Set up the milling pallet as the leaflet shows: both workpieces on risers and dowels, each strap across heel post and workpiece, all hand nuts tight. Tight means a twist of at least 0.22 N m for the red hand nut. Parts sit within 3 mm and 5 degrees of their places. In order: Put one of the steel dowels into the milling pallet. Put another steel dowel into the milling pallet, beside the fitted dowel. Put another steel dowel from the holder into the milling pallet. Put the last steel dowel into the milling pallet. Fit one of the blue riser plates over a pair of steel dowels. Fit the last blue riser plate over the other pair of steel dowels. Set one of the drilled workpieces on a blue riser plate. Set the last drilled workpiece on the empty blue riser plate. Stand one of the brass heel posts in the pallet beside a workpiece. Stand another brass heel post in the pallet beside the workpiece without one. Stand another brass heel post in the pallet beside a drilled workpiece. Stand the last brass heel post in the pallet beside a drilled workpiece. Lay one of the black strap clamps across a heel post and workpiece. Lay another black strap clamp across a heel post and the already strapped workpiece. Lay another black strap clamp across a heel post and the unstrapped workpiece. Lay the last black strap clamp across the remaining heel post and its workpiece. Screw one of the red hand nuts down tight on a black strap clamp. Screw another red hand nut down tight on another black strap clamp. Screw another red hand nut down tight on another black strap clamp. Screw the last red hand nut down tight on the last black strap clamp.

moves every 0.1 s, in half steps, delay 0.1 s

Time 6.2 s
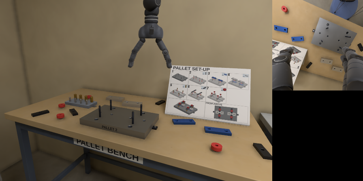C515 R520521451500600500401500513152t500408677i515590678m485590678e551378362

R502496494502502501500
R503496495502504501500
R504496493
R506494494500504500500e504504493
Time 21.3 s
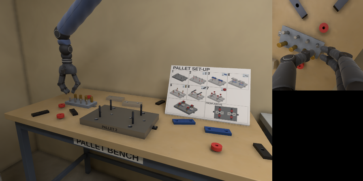C515 R399575518500600500400500509020t500478676i515520678m485520678e469428462

R499540497t500503500i500496500m500496500
R498528499i500495500e489522505
R498514499t500504500i500495500m500495500
Rt500504501i500495500m500495500
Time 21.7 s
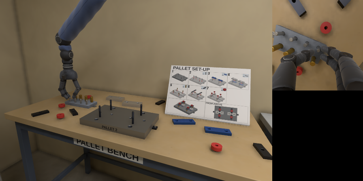C515 R399583518500600500400500509014t500480676i515517678m485517678e467432462

Ri500495500m500495500
Rt500504500
Rt500502499i500498499m500499499
R497498498t500505498i500496499m500497499
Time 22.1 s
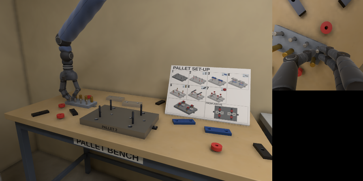C515 R399583518500600500400500509006t500484677i515513678m485513678e468432462

Rt500507497i500494498m500495498
Rt500504499i500496499m500497500
hold
Ri500495498
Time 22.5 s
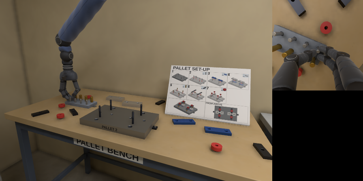C515 R399583518500600500400500509002t500486676i515513678m485509677e467432462

Rt500503499m500499500
Rt500504499i500494498
hold
R498496499m500499499
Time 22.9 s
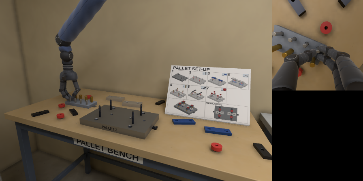C515 R399583518500600500400500509002t500486676i515513678m485509677e467432462

R498484499t500504498i500493497m500498499
R499470497
R506450492
R514436483t500505499
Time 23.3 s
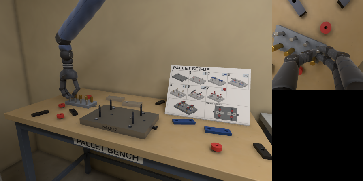C515 R399580518500600500400500509001t500487676i515513678m485507676e470429462

R534432467i500492498m500499500e544452481
R553442449499502502500t500506498i500492497e568454470
R566456441i500491496m500498499
R572470435t500506497i500490496
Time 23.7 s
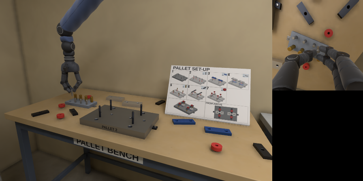C515 R408567510499600500401499510000t500487676i515513678m485506676e484419455

R571482432496502502500t500506497m500498499
R573488431e582492456
R574492432496502502500e583490452
R573496431e591510445
